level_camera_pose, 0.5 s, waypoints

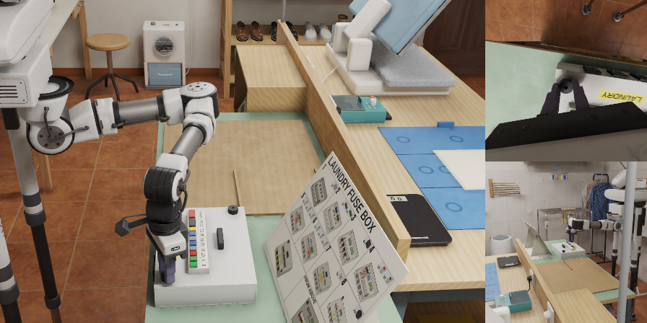R -130 803 904, 0 100 0, -47 1 88, 24. Base. Camera 881, 2 50 87, 100 -4 0
R467701476500600500453501588024 B500500500

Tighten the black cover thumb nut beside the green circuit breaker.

R467701476501600500566499575000
